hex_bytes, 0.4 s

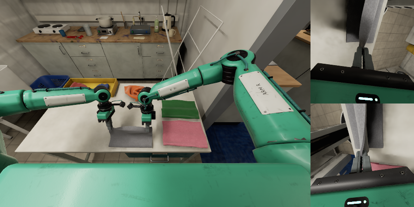R -42 560 252, 0 91 -42, 0 42 91, 3. L -264 564 267, 0 90 -43, -1 -43 -90, 4. Base. Head 0 52. Camera 1518, 0 79 62, 100 0 0

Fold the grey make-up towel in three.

807964871800800800FFF8016C787B800800800FFF800800800800800
